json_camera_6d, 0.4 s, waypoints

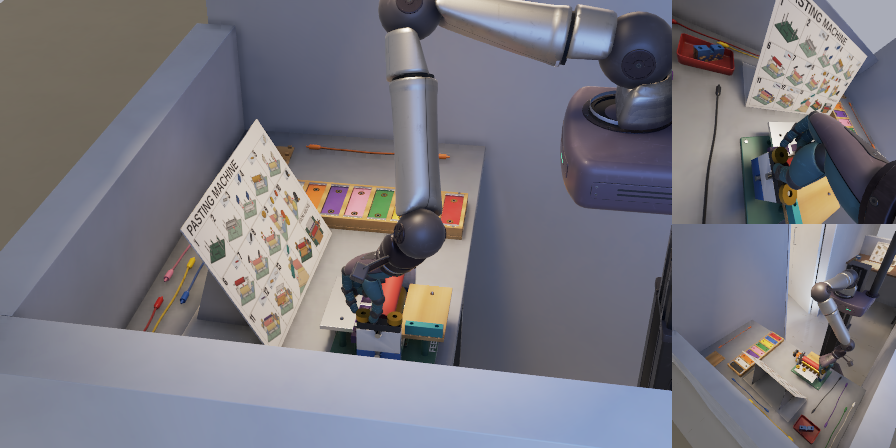R 46 150 1655, 2 84 54, -66 -39 64, 15, tips 12 26 124, 16 67 126, 7 45 63, -10 42 56, -22 42 51. Base. Camera 1156, -3 -84 -54
{"arm": {"position": [0.046, 0.150, 1.655], "rotation": [-0.748, 0.373, -0.549, -0.663, -0.392, 0.637], "gripper": 0.015, "thumb": [0.012, 0.026, 0.124], "index": [0.016, 0.067, 0.126], "middle": [0.007, 0.045, 0.063], "ring": [-0.010, 0.042, 0.056], "little": [-0.022, 0.042, 0.051]}, "base": [0.000, 0.000, 0.000]}

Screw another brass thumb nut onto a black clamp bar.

{"arm": {"position": [0.040, 0.105, 1.655], "rotation": [-0.642, 0.428, -0.636, -0.767, -0.332, 0.550], "gripper": 0.022, "thumb": [0.014, 0.021, 0.124], "index": [0.016, 0.073, 0.126], "middle": [0.007, 0.044, 0.072], "ring": [-0.010, 0.040, 0.064], "little": [-0.021, 0.040, 0.057]}, "base": [0.000, 0.000, 0.000]}
